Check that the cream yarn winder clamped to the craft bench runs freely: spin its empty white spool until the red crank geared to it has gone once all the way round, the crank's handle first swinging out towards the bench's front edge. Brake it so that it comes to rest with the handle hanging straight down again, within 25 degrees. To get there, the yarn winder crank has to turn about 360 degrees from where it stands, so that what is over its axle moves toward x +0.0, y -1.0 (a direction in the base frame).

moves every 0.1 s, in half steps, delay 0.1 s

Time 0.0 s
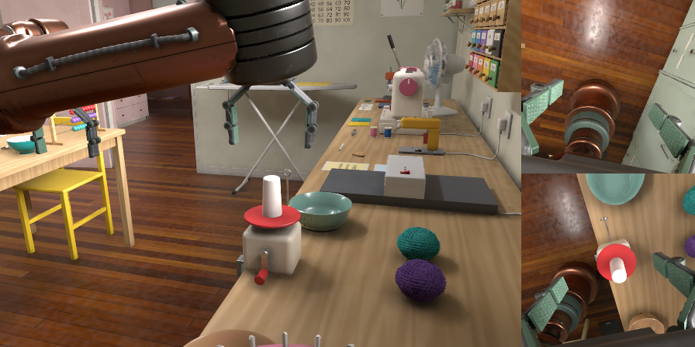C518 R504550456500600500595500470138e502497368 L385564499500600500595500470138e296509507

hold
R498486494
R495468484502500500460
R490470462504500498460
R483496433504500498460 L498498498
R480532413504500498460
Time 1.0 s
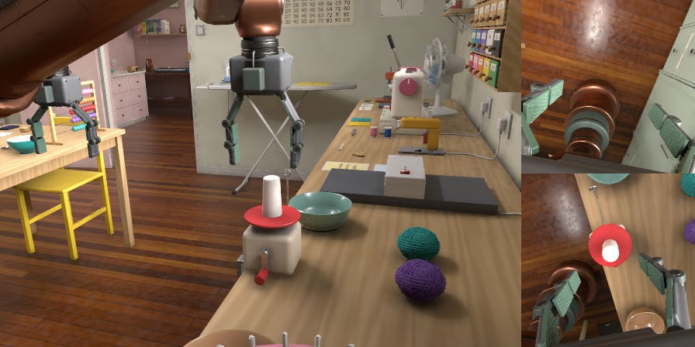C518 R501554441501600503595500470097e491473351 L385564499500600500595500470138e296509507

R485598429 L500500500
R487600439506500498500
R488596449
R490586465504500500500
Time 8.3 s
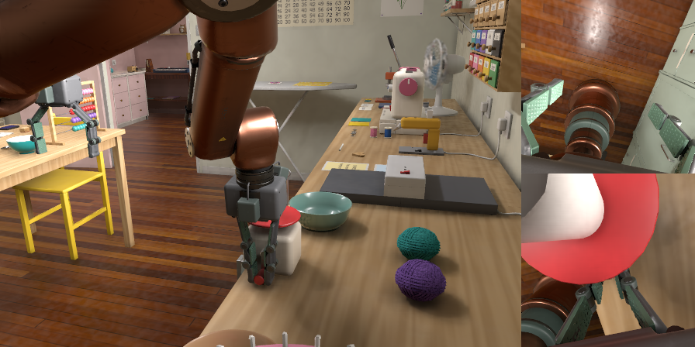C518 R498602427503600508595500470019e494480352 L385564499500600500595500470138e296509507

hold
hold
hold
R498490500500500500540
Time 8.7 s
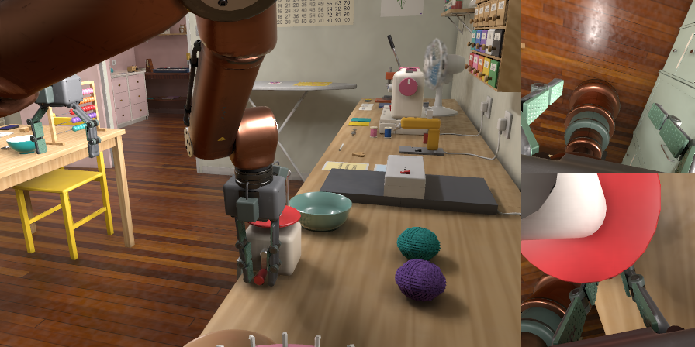C518 R498602427503600508595500470033e494480352 L385564499500600500595500470138e296509507

R498472498500500500540
R498442496500500500540
R496410492500500500540
R496386490500500500540e449416474
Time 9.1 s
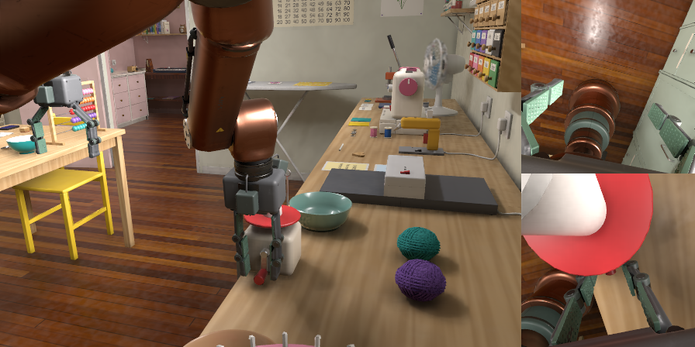C518 R498595427503600508595500470053e491474351 L385564499500600500595500470138e296509507

R496374490500500500540
R496378490500500500540
R494392490500500500540
R496416492500500502540
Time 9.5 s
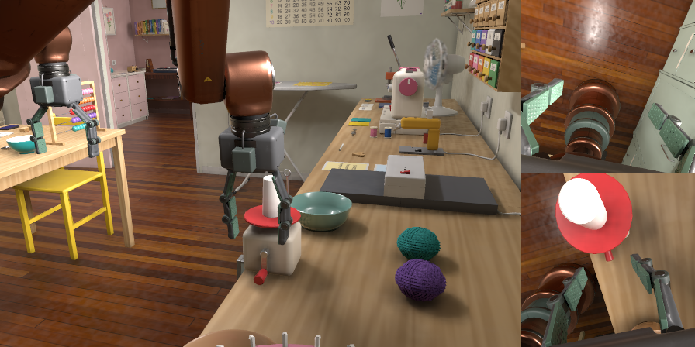C518 R498578426503600509595500470084e484463347 L385564499500600500595500470138e296509507

R496448496498500502540
R498476498498500502540
hold
R500498500500500500500
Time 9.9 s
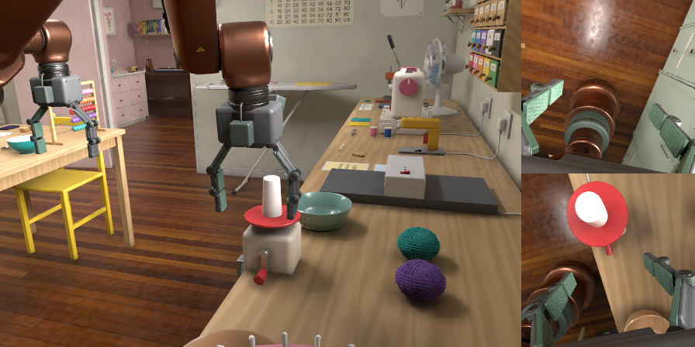C518 R497570425503600508595500470119e479458344 L385564499500600500595500470138e296509507

hold
hold
hold
hold
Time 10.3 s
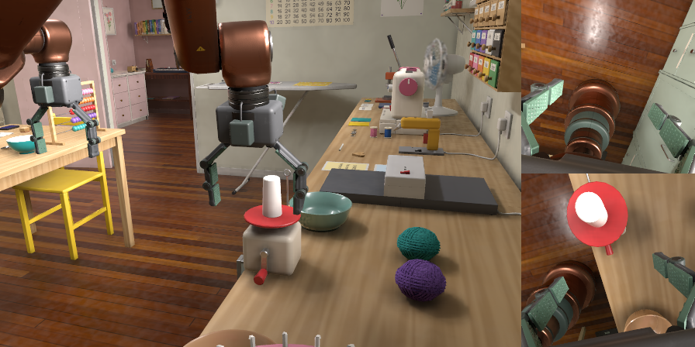C518 R497570425503600508595500470137e479458344 L385564499500600500595500470138e296509507

hold
hold
hold
hold
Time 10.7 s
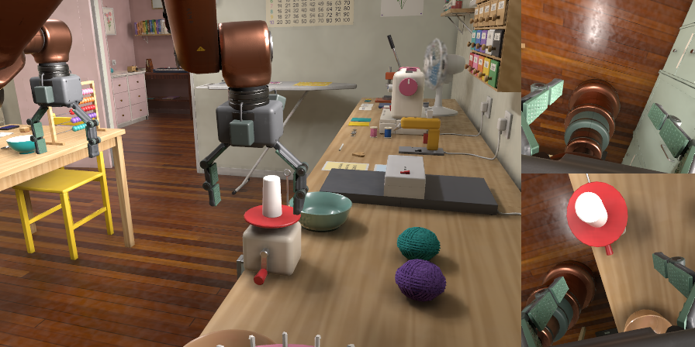C518 R497570425503600508595500470137e479458344 L385564499500600500595500470138e296509507

hold
hold
hold
hold
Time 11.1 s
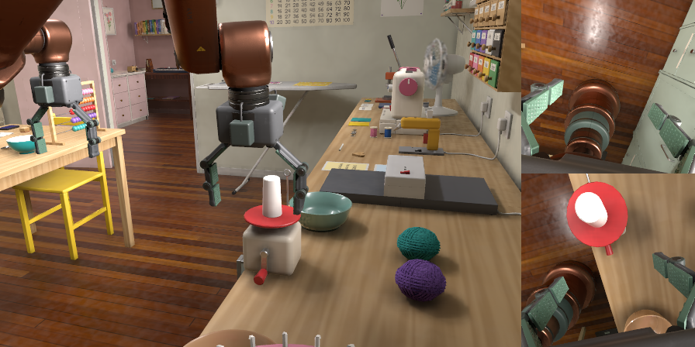C518 R497570425503600508595500470137e479458344 L385564499500600500595500470138e296509507

done
